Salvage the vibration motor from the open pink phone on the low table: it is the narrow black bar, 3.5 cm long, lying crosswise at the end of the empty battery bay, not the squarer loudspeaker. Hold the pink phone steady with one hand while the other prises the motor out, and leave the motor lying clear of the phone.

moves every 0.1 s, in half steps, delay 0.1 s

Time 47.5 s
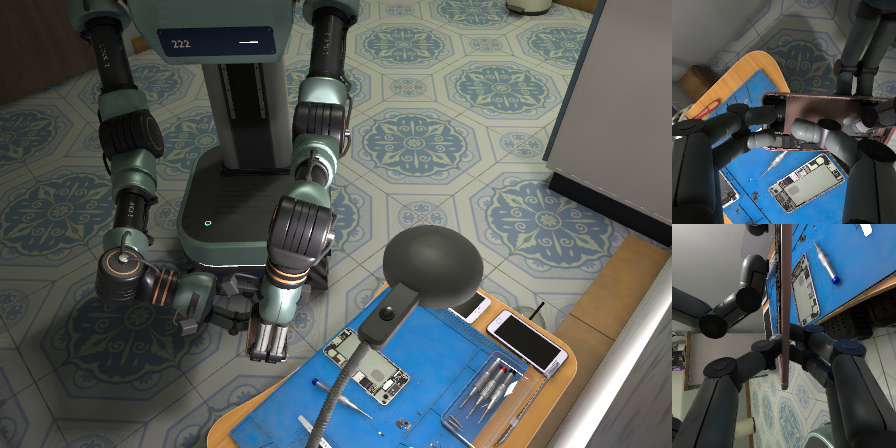C546 R464678367591541497460588475000t500495644i512507645m488506646e396644446 L466673348470594482494517598012t500515629i512486630m488486630e488634436

L496510499
L496512499
L497508497
L497504497
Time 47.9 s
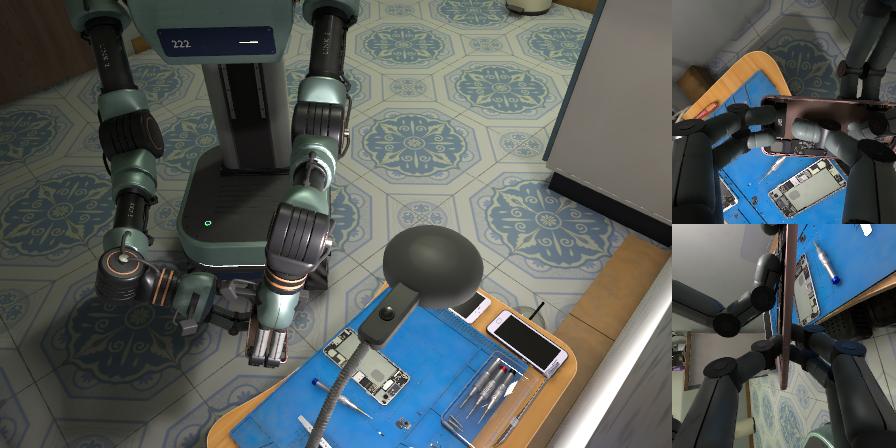C546 R464678367591541497460588475000t500495644i512508646m488506645e396644446 L466675347470594482494517598012t500515629i512486630m488486630e488634436

Li500500501
hold
Lt500496501i500504501m500504501
Lt500495500i500505500
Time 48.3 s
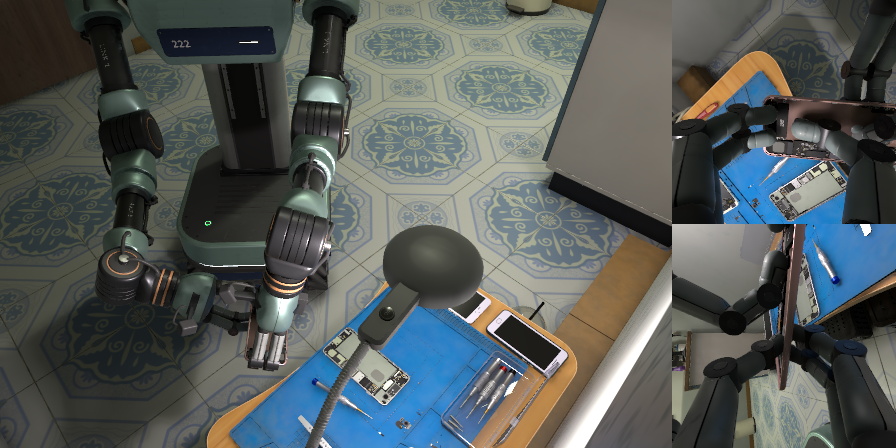C546 R464678367591541497460588475000t500495644i512508646m488506645e396644446 L465676347470594482494517598012t500515629i512486630m488486630e488633436

L500500503i500505500m500505500
Lt500496500i500505500m500505500
Lt500501500i500501500m500501500
Lt500499498i500502498m500502498
